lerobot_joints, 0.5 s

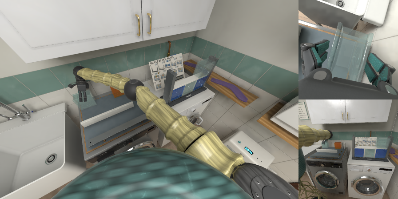R joints 81 -22 91 35 -80 -74 -57, 789 474 972, -13 34 -93, 93 37 0, 105. Torso joints 746. Base. Head -8 48. Camera 128 -11 1592, 66 -9 -75, -14 -99 0
{"j1.pos": 81.5, "j2.pos": -22.5, "j3.pos": 91.2, "j4.pos": 34.7, "j5.pos": -80.2, "j6.pos": -73.8, "j7.pos": -57.3, "grip.pos": 94, "t1.pos": 746.0, "forward.pos": 0.0, "left.pos": 0.0, "turn_left.pos": 0.0, "pan.pos": -8.1, "tilt.pos": 48.2}

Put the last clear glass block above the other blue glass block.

{"j1.pos": 81.4, "j2.pos": -22.6, "j3.pos": 91.2, "j4.pos": 34.5, "j5.pos": -80.1, "j6.pos": -73.8, "j7.pos": -57.4, "grip.pos": 62, "t1.pos": 746.0, "forward.pos": 0.0, "left.pos": 0.0, "turn_left.pos": 0.0, "pan.pos": -8.1, "tilt.pos": 48.1}
